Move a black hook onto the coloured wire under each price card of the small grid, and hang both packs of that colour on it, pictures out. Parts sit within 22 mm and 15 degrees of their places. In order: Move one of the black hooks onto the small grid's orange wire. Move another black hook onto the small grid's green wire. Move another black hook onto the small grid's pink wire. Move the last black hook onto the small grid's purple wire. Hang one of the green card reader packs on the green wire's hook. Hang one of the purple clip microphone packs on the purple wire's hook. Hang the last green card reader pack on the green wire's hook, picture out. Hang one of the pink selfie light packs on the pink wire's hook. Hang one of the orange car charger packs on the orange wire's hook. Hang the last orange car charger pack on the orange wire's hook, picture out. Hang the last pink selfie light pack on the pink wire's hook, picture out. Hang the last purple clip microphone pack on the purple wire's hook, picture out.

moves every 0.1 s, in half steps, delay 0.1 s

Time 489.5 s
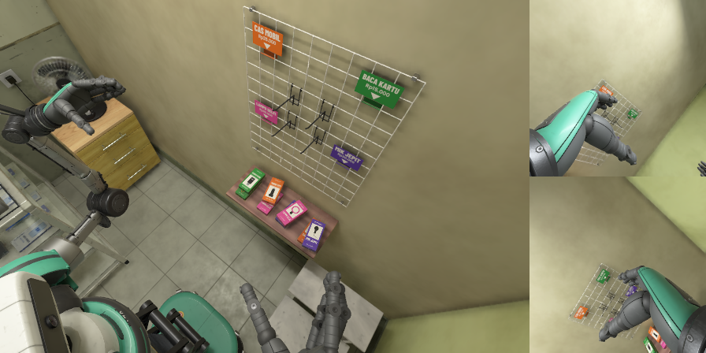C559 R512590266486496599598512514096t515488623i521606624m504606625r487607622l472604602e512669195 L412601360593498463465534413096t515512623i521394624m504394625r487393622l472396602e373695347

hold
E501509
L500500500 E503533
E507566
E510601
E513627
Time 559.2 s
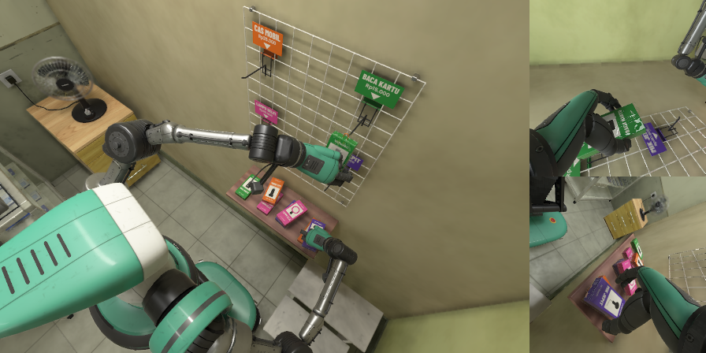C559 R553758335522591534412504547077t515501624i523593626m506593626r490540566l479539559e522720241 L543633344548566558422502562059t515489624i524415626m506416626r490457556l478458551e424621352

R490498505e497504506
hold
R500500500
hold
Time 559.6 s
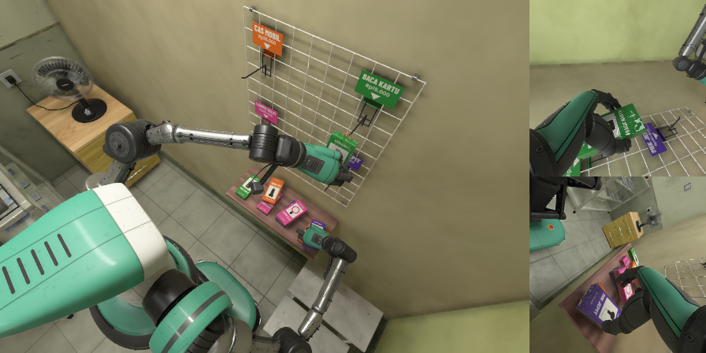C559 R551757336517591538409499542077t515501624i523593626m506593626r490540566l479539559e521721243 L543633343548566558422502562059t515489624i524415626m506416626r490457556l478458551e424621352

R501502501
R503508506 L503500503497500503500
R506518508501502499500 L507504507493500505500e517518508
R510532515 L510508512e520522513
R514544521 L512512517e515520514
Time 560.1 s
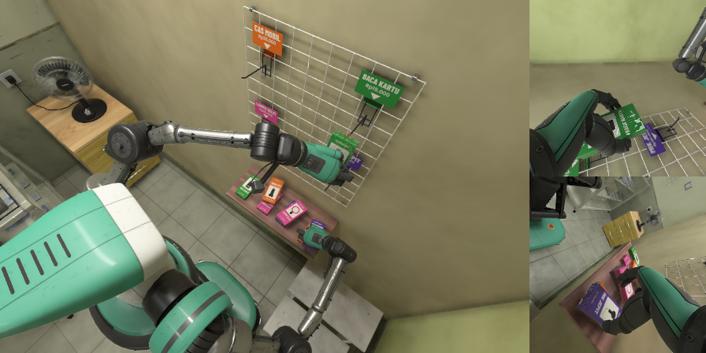C559 R551759337517591538409499542077t515501624i523593626m506593626r490540566l479539559e521721244 L544633344547568557422502562059t515489624i524415626m506416626r490457556l478458551e426623352

R514548524500502500500 L512512517e512516511
R509544519 L512510517501500499500e510516510
R508532515 L510510515503502497500e512512511
R505522510 L512510514506502497500e507514510
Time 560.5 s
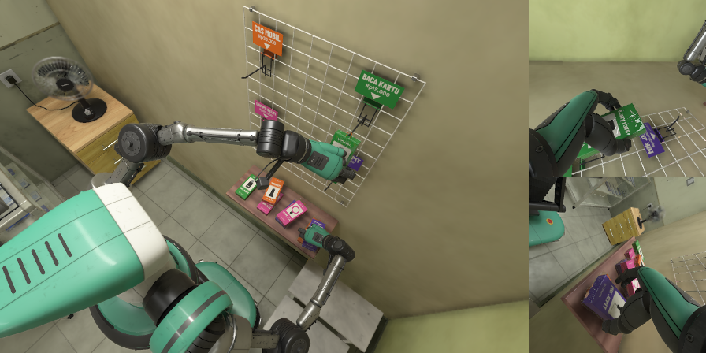C559 R554768341517591538410499543077t515501624i523593626m506593626r490540566l479539559e520723250 L546636347546569556422502562059t515489624i524415626m506416626r490457556l478458551e429626355

R502510504 L512508517508500494500e505510513
L512508517512500490500e501508514
R500500500 L513510518515500487500e498508517
L513510518517500488500t499489499i499506499m501506498e499512518
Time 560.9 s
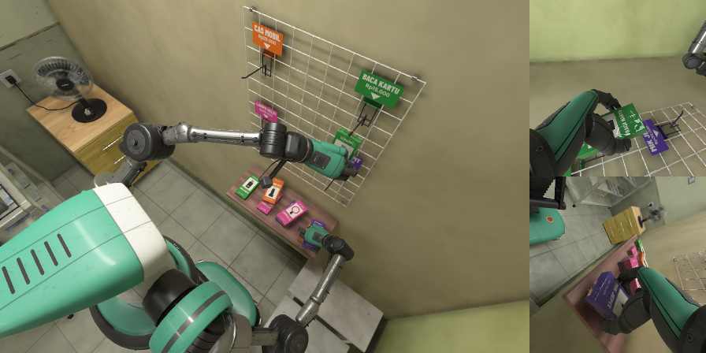C559 R554771342517591538410499543077t515501624i523593626m506593626r490540566l479539559e520724252 L549638351549563560422502563059t515489624i524415626m506416626r490457556l478458551e429629357

L516508521517500488500e505516518
L519506523515500490500e508520515
L522508529514500488500e512526517
L525506532512500490500e513530515
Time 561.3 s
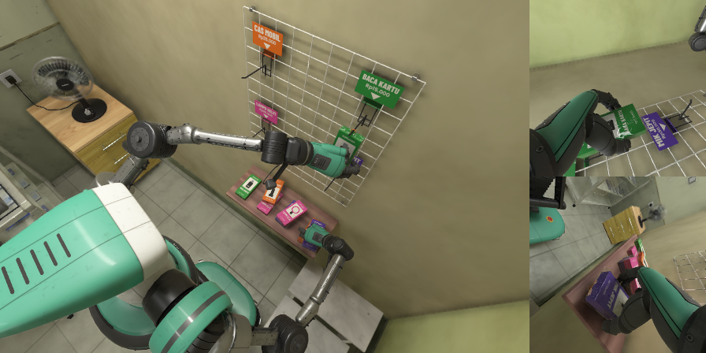C559 R554772342518591538410500543077t515501624i523593626m506593626r490540566l479539559e520724252 L553639356554552566422501563059t514490624i524416625m507416625r490457556l478458551e430632361

L525506534512502490500e515528514
L525504532511502491500e513524507
L521504528510500493500
L516504521508500494500t501488499i499505500
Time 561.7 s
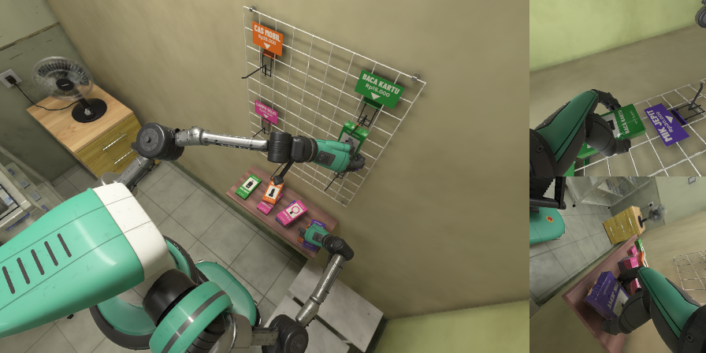C559 R554772342518591538410500543077t515501624i523593626m506593626r490540566l479539559e520724252 L558640363557543570422501563059t514490624i524416625m507416625r490457556l478458551e433637363

hold
hold
hold
hold
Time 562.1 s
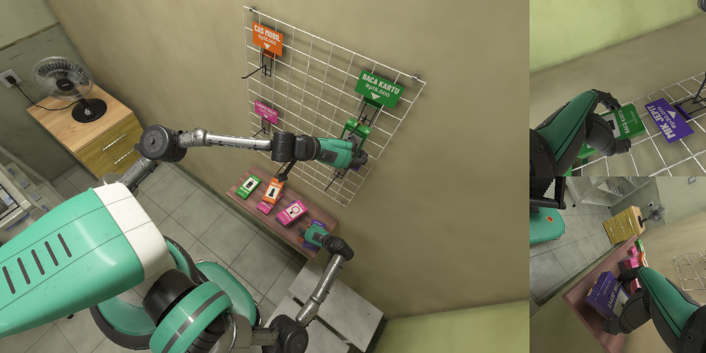C559 R554772342518591538410499543077t515501624i523593626m506593626r490540566l479539559e520724252 L560641365558539572422501563059t515490624i523416625m507416625r490457556l478458551e434639363

hold
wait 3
L500498497
hold
Lt502488499m499506500
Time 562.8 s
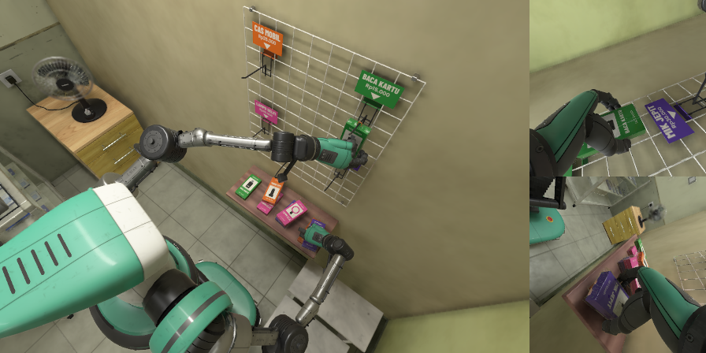C559 R554772342518591538410499543077t515501624i523593626m506593626r490540566l479539559e520724252 L560641365558539572422501563059t515490624i523416625m507416625r490457556l478458551e434639363

hold
hold
hold
Rt500502500m500499500 L497504500
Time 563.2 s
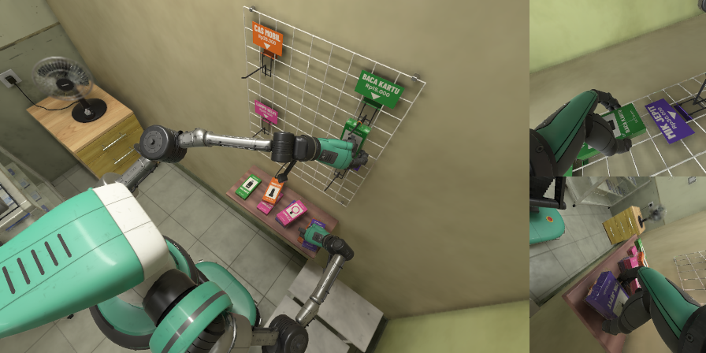C559 R554772342518591538410499543077t515501624i523593626m506593626r490540566l479539559e520724252 L560641365558539572422501563059t516490624i523416625m506416625r490457556l478458551e434639363

Rt500506500i500496500m500495500 L496508502
Rt500506500 L496508502
Rt500506500i500496500m500495500 L497506503
Rt500505500i500496500m500495500 L499504501t499488499e499508507
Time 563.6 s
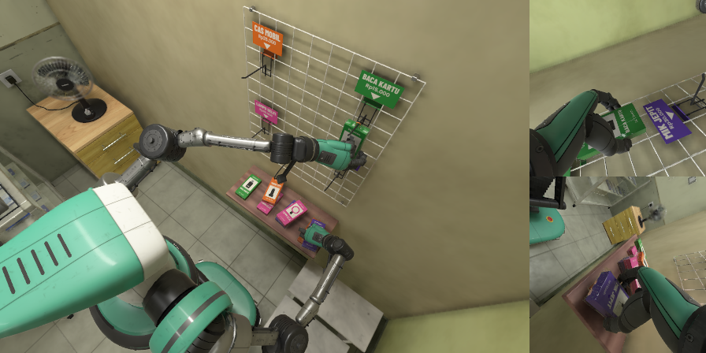C559 R554772342518591538410499543067t515506624i523589626m506588626r490540566l479539559e520724252 L560642365558539572422501563059t516490624i523416625m506416625r490457556l478458551e434639364

Rt500505500i500496500m500495500
Rt500505500i500496500m500495500
Rt499500500i500496500m501500500
Rt500502500i500501500m500499500
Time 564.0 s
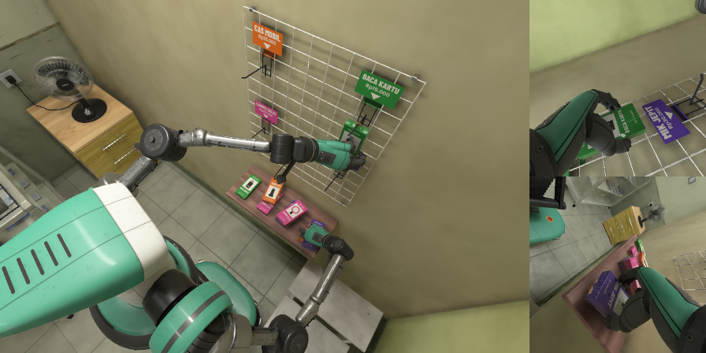C559 R554772342518591538410499543061t515509624i523586626m506585626r490540566l479539559e520724252 L560643365558539572422501563059t515489624i523416625m506416625r490457556l478458551e434640365

Rt500507500i500499500m500497499r500500499l500500499
Rt501512500i500497500m500494499r500500497l500500498
Rt501513500i500495500l501500497
Rt501512499i500494500m500493499r500500497
Rr500500497l501501497
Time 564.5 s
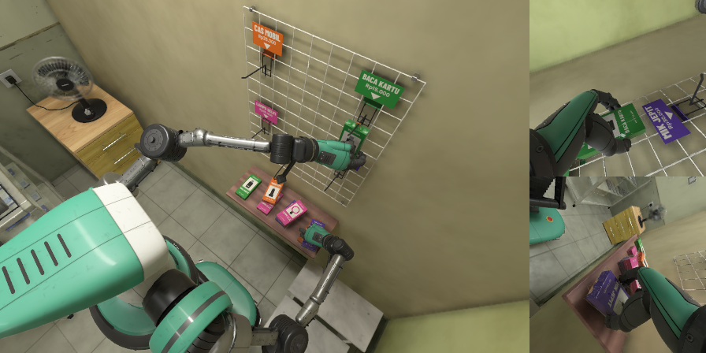C559 R554772342518591538410499543059t515511625i524585626m506585625r490540563l479539557e520724252 L560643365558539572422501563059t515489624i523416625m506416625r490457556l478458551e434640365

R499498499r500500497 Lt500491499i500504500m500505499
R499488499501500499500r500500497l500500498 Lt500497500i500501500m500502500
R496476496504500498500r500500497l500500498 Lt500501500i500499500m500499500
R491456492508504494500 Lt500501500i500498500m500498500
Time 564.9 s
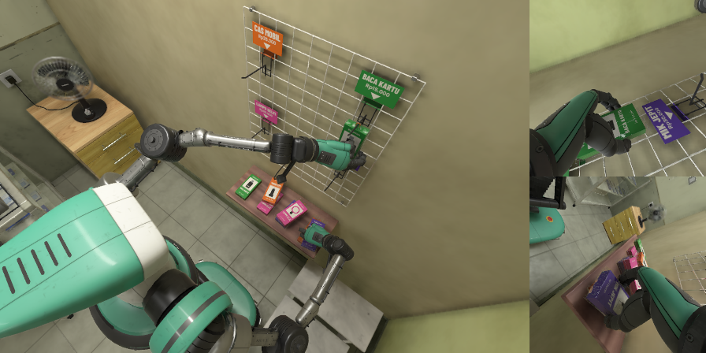C559 R554770342518591538410500543059t516511624i524585626m506585625r490540560l479539554e520724251 L560643366558539572422501563060t515491624i523415625m506416625r490457556l478458551e434640364

R484440488512510490500 L497498497t500501500i500498500m500498500
R478434482516516485500r500501498l500501498 L491496492t500502500i500497500m500498500
R471442481519520482500 L484492482t500506500i500495500m500495500r500501501l500501501
R470448483522522479500 L470494464497500500500t500507500i500494500m500494500r500503503l501503503
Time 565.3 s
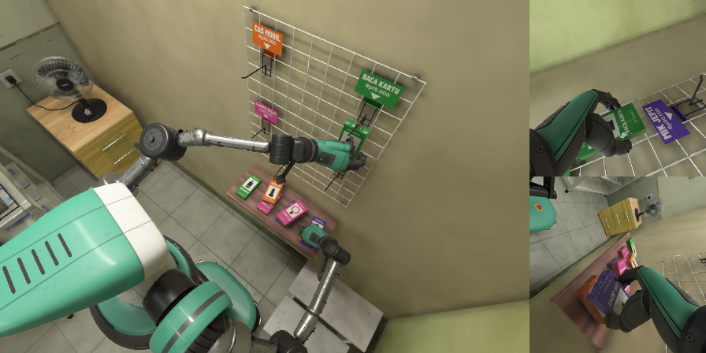C559 R552758340529585544414503551059t516511624i524585626m506585625r490540557l479540552e519723241 L559642365558539572422501563065t515493624i523412625m506413625r490457556l478458551e433639365

R470452483522522479500r499502499l500501499 L458504448494500503500i500496500r500502506l500501504
R471452484523522481500 L448528438490500507500l500501503
R470452486523522481500 L442552436488500510500r500500503l500500505e474484517
R471452487522522479500 L439572446486498512500r500500502e472490521
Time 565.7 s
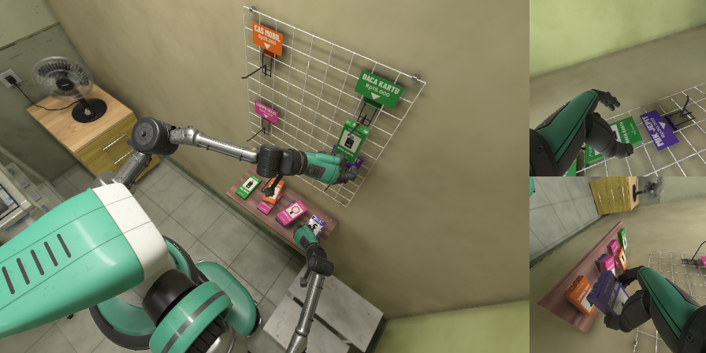C559 R547748337548572550424506565059t516511624i524585626m506585625r490542556l478541551e513723226 L550646354557543570422502563077t515499624i523407625m506408625r490460562l478460555e429636367

R473452488522522479500 L438580464486498512500r500500502l501500504e471498528
R473450491523522478500 L439586492486498512500r500500502e469510539
R476448494525520476500 L441588516486500512500r500500502
R479444497523518475500 L443590535486500512500r500500502
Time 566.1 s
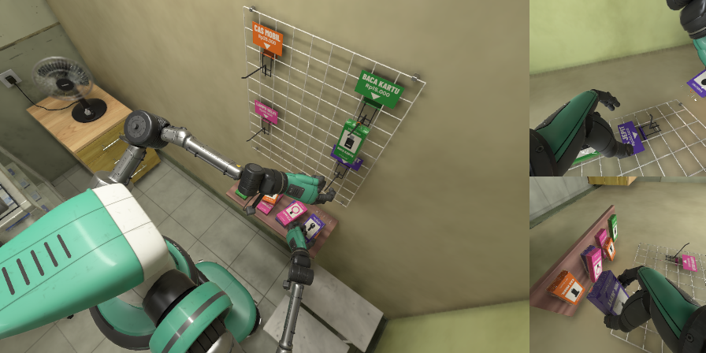C559 R543738334564557552434505575059t516511624i524585626m506585625r490542556l478541551e504725216 L540660347554552566422502562077t515499624i523407625m506407625r490460564l479461559e423636373

R483442501523514475500e443534499 L446590543489500512500
R486438506524506474500e456526500 L446588543489498512500
R489438506526498472500 L446588543488498510500
R493442505524490474500 L446588543488498510500
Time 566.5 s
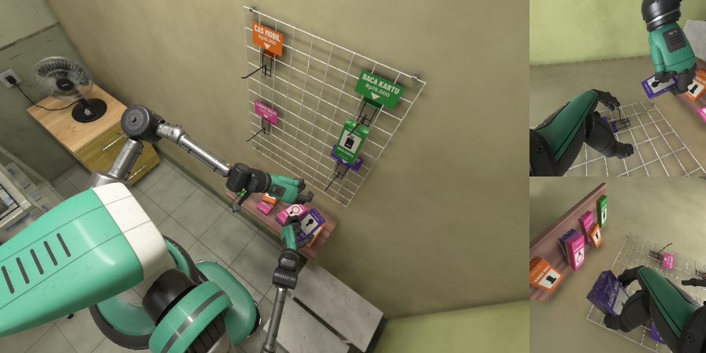C559 R539724335578533554442503582059t516511624i524585626m506585625r490542556l478541551e493730215 L527681356549562561421501562077t515499624i523407625m506407625r490460566l479461559e414642384

R497444506523484475500 L446588543488500510500e453538539
R502448510522480477500 L448586542489500509500e452536534
R506452511521476481500 L449584543489498509500e453536530
R513460512518478484500 L455574537490498510500
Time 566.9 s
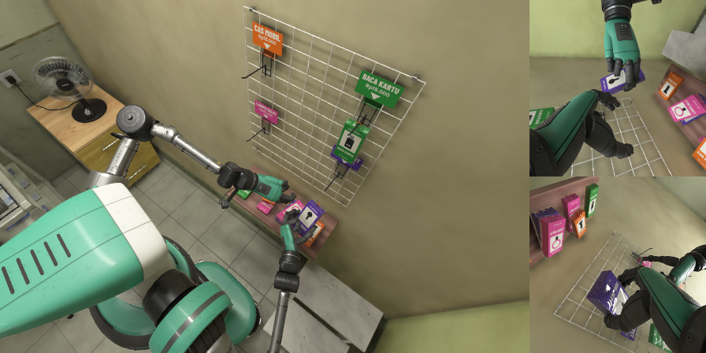C559 R538712337574510566433500575059t516511624i524585626m506585625r490542556l478541551e497724210 L516699365545570556421501561077t515499624i523407625m506407625r490460566l479461559e405650392

R520468513514484488500 L463562531492500509500
R525472515512488490500 L467556527492500506500
R519474518511488491500 L462564533490498507500
R509478519508486494500 L453576539489498509500
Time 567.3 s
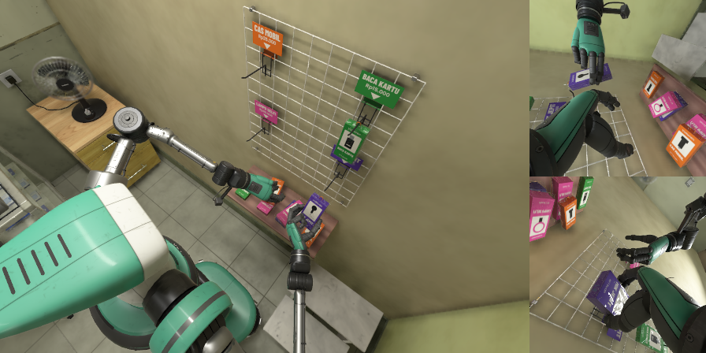C559 R542705339567498574426499567059t516511624i524585626m506584625r490542556l478541551e515695205 L509711370541575552421501561077t515499624i523407625m506407625r490460566l479461559e397657397

R505486513504490496500 L448584544489500509500e455530513
L446586543489500509500
R500498500501500499500 L448584544489498509500
L451584547489498509500
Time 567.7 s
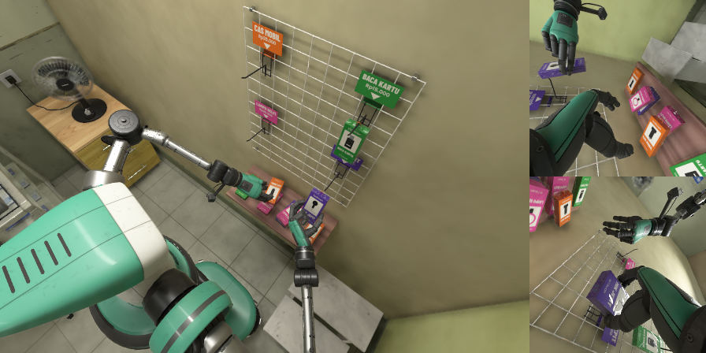C559 R542702343561494579421500561059t516511624i524585626m506584625r490542556l478541551e522683209 L498731380535582546420500561077t515499624i523407625m506407625r490460566l479461559e388663400

L454582550490500507500
L455580554490500507500
L457578555490498507500
L460574558493498507500e483528501
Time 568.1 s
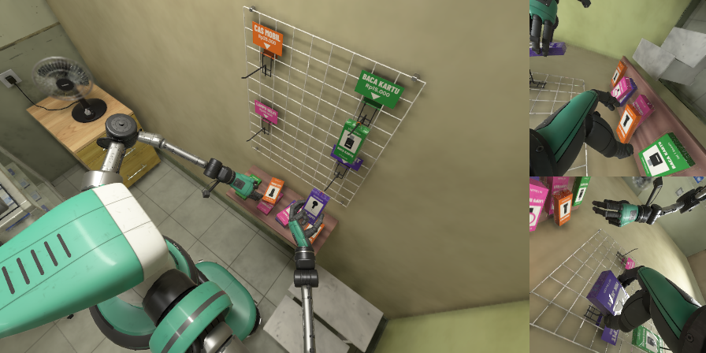C559 R542702343561493579421499561059t516511624i524585626m506584625r490542556l478541551e522683209 L488748390531586540420500560077t515499624i523407625m506407625r490460566l479461559e381669401

Re499504499 L462568552493498507500e477540501
L465562547493500505500
L474548536494500503500
L485528525497500503500
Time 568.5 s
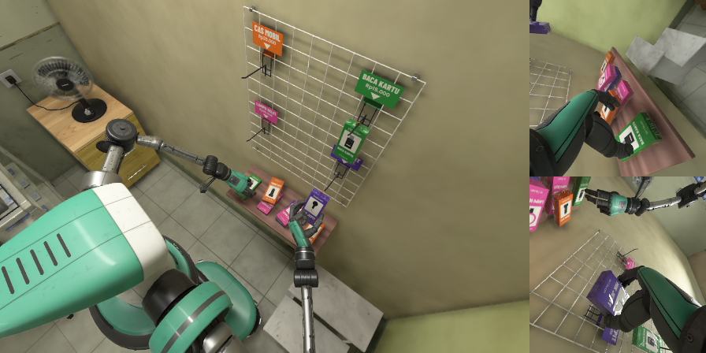C559 R542702343561493579421499561059t516511624i524585626m506584625r490542556l478541551e522683209 L480762400527590536420500560077t515499624i523407625m506407625r490460566l479461559e377675401

R501498499 L492514512
hold
hold
hold
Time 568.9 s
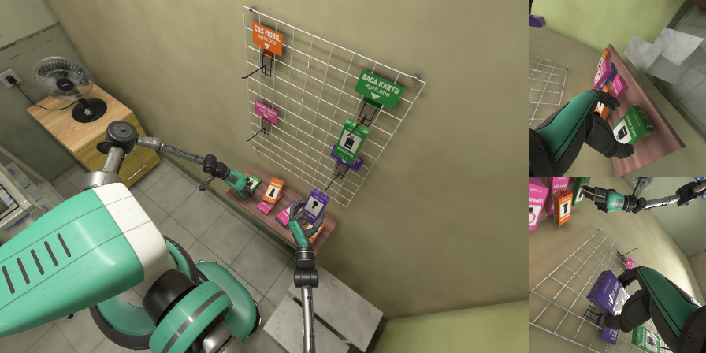C559 R543702343561493579421499561059t516511624i524585626m506584625r490542556l478541551e521683209 L478765402525590535420500560077t515499624i523407625m506407625r490460566l479461559e376678401

R507502504499500499500 L503504506
R513506509497498497500 L505510510501500501500
R516508515497496497500 L508522515
R516510515497498497500 L511530518504502501500
R516512515 L512534519
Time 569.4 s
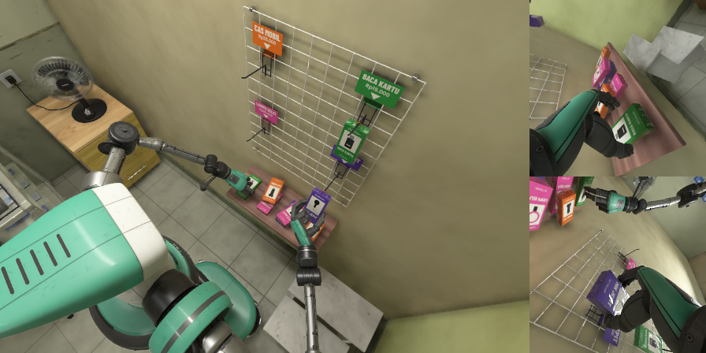C559 R544703344560494580420501560059t516511624i524585626m506584625r490542556l478541551e524679212 L479767404525590535420499560077t515499624i523407625m506407625r490460566l479461559e378679401

R515512514 L510532515
R512512514501500499500 L506526511
R510510515503500497500 L505518507
R512510517505502494500 L502508504
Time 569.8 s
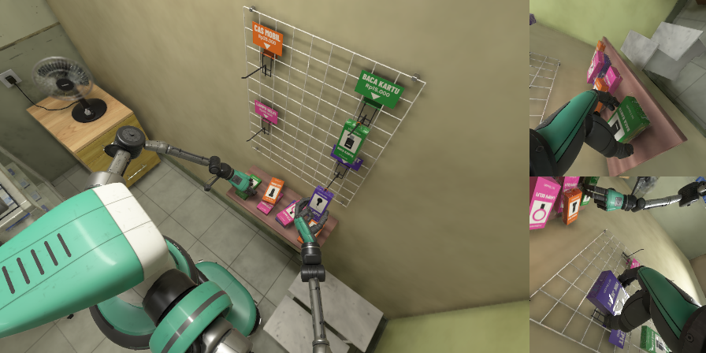C559 R547706347560493580420502560059t516511624i524585626m506584625r490542556l478541551e528670218 L481773407525590536420498560077t515499624i523407625m506407625r490460566l479461559e381684400

R515510519510502493500 L501502501
R516510521515500490500 L500500500
R516508521517500488500e521482560
R518508522516500485500e520480570
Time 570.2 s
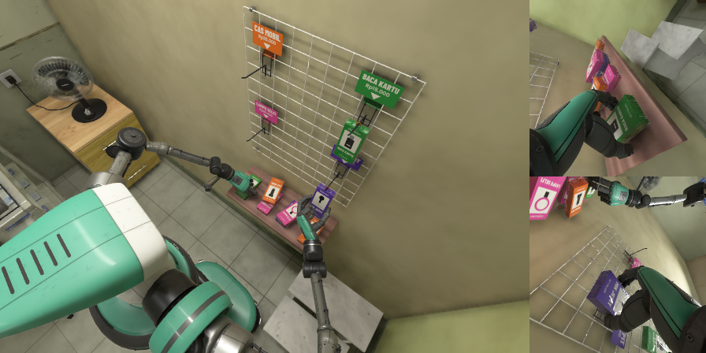C559 R550708351559485579420502560059t516511624i524585626m506584625r490542556l478541551e532666228 L482774408525590536420498560077t515499624i523407625m506407625r490460566l479461559e382685400

R521508525516500485500e518484577
R524508530515500487500e516490580
R528506534512502490500e512494582
R528506537512502490500e507498580
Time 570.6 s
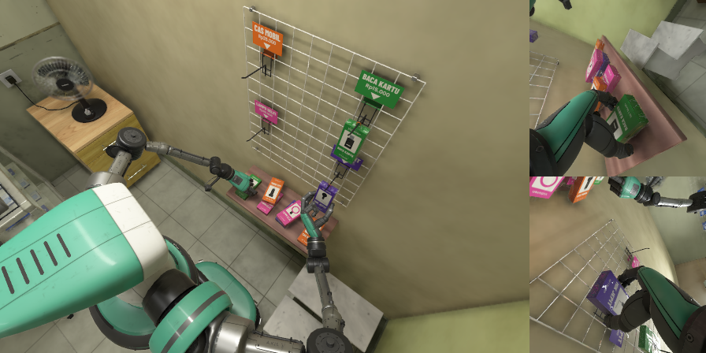C559 R554709356557471577420502560059t516511624i524585626m506584625r490542556l478541551e536663243 L481774408525590536420498560077t515499624i523407625m506407625r490460566l479461559e381685400

R527506536512500490500e502494583
R522506529510500493500e496488584
R518500522508500494500e490480575
R509498511e492486547
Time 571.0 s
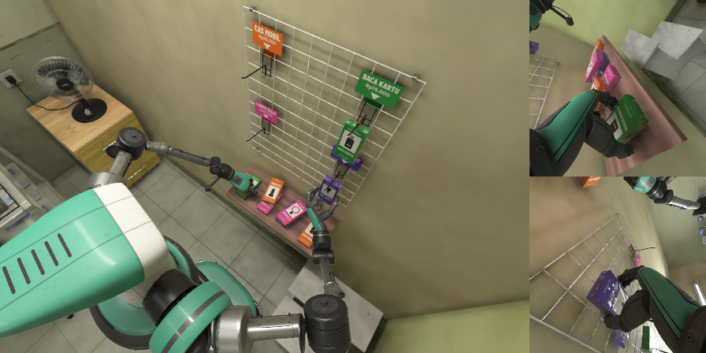C559 R560711363555461574420502560059t516511624i524585626m506584625r490542556l478541551e537661260 L482774408525590536420498560077t515499624i523407625m506407625r490460566l479461559e381685400

hold
R501498499500502500500
hold
R500500500
